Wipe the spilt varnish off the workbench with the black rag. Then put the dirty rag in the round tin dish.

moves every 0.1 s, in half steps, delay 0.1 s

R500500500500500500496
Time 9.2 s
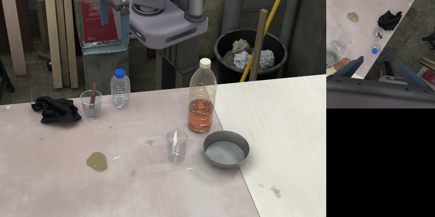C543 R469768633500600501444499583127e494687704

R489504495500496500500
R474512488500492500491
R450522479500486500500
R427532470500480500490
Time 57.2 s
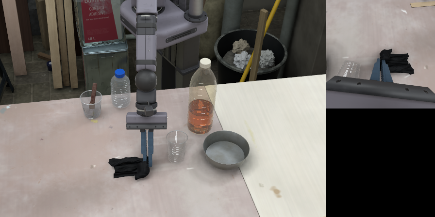C543 R499838546503588452400504501006e496728640

R502460499501498498500
R502434499501494496500
R502414499502494494500
R503400497500494492500
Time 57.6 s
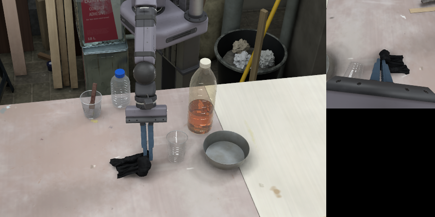C543 R500825546507588452400507498005e495722644

R503396497502492492500
R507394496502490492500
R513396498502490492500
R531404501503486490500
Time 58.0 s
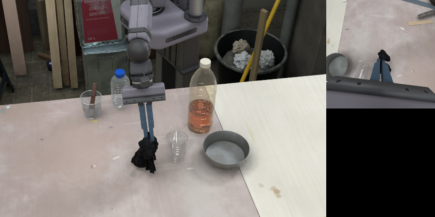C543 R501802545515588454401513492005e493714650

R556412502506480487500
R582434503507476483500
R598456506508474481500
R608472509508472481500
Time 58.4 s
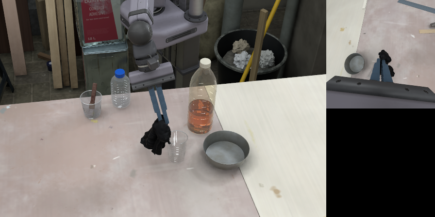C543 R517787546532587462406524477005e495715649

R609482513507472483500
R605490519507472483500
R599494525509474484500
R593500530510476486500
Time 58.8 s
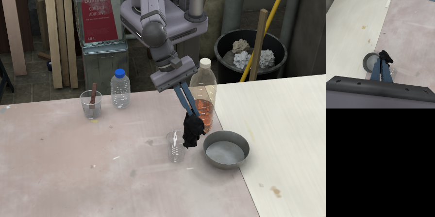C543 R543784551549584478417538459005e500723644

R586504534509480490500
R581514536507482490500
R573524536507484492500
R553542526506488493500
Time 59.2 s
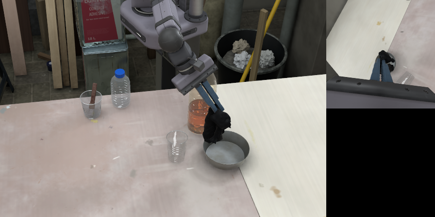C543 R558787558556582488425545452005e506727642

R533554516504492495500
R513552506
R504538501
R500520500
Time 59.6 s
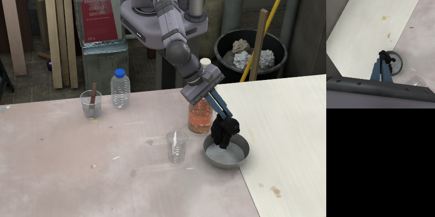C543 R562798560558581492427547450005e507730641

hold
R500500500
hold
hold
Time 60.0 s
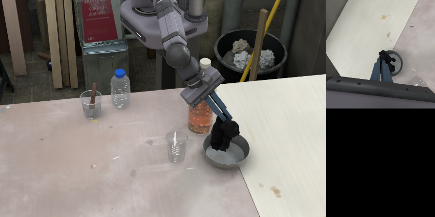C543 R562798560558581492427547450005e507730641

hold
R499516498502498501500
R499534496
R497552495502500499500
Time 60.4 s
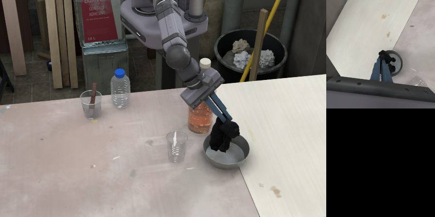C543 R562803560558581493428548450005e507733639

R498558493
R497562495502500499500
R498560493
R499558496502502499500
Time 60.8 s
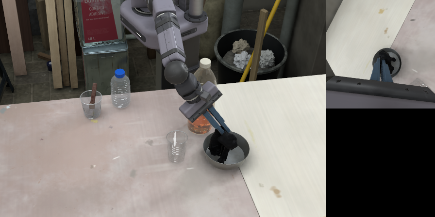C543 R562815559559581494428549451005e507741636

R499554498502504499500
R499552498502504499500
R501552498502504501500
R500546500502504501500
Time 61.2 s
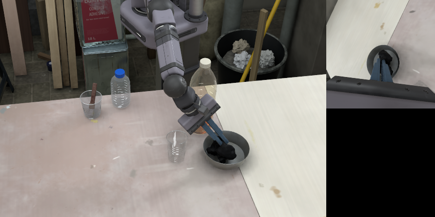C543 R561826558559580495427550454005e507748635

R500534500
R499518502
R500504500
hold
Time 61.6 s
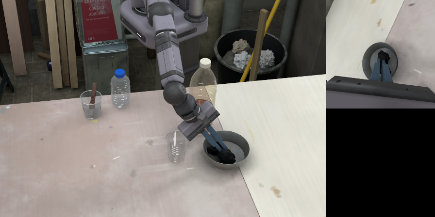C543 R562831559559580494427551455005e507750634

hold
R500500500500500500530
R502498501
R504496501
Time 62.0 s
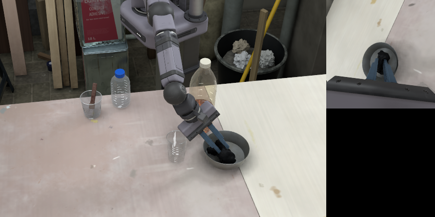C543 R562831559559580494427551455035e507750634

R504492501
R500478500
R494460498500500500508
R487436494
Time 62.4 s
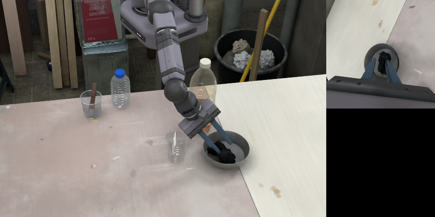C543 R562826559559580494427551455043e507747635

R479414492499502502515
R472402490497504503500
R466402488494504505515
R462408487494506507500
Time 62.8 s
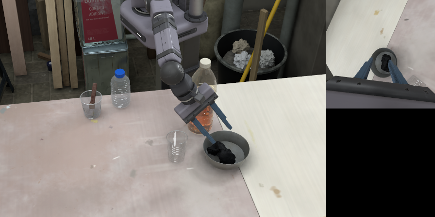C543 R556806556557581491424548455073e505737638

R461416484492506506507
R470436489494504505500
R479458494497502503500
R491482495
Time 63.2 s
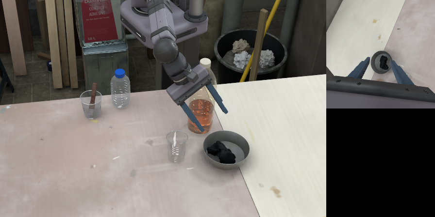C543 R549792553554583485421543456080e503730640

hold
hold
hold
hold
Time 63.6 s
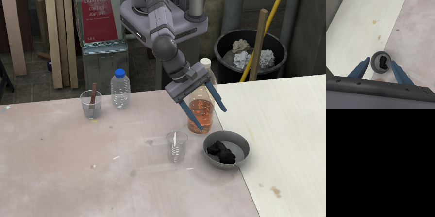C543 R549791553554583485421543456080e502731640

hold
hold
hold
hold
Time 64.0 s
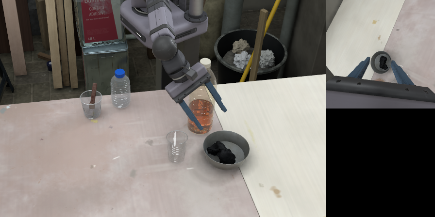C543 R549791553554583485421543456080e502731640

hold
hold
hold
hold
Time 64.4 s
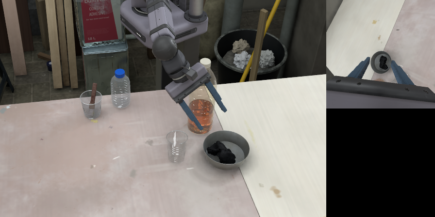C543 R549791553554583485421543456080e502731640

hold
hold
hold
hold
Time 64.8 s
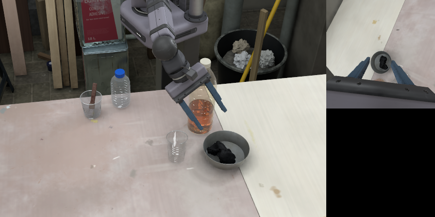C543 R549791553554583485421543456080e502731640

done
